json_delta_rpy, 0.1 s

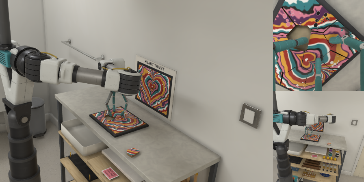R 483 -201 31, 0 0 -100, 100 -1 0, 57, tips 0 -34 200, 30 17 199, -30 17 200. Base. Camera -524 -1295 792, 68 63 -38, 70 -71 6

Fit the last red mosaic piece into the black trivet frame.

{"arm": {"position": {"x": -1.2, "y": -2.4, "z": 2.6}, "rotation": {"roll": 0.0, "pitch": 0.0, "yaw": -0.3}}}
